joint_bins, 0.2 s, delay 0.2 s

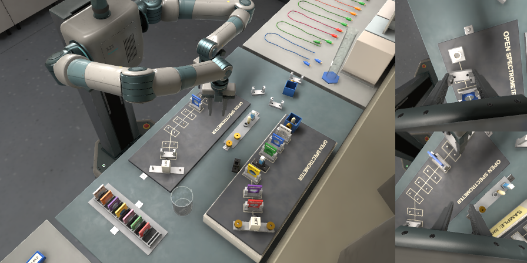R joints 113 1 -114 89 -65 68 -46, 565 92 122, -1 0 -100, 82 57 -1, 44. L joints 78 50 -82 139 84 -96 -10, 414 217 48, 0 1 -100, 99 -13 0, 63. Torso joints 749. Base. Camera 1043 -646 1243, -35 45 -82, 78 62 0

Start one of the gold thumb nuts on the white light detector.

113 128 126 109 120 128 90 87 128 127 128 128 128 128 129 114 128 128 128 128
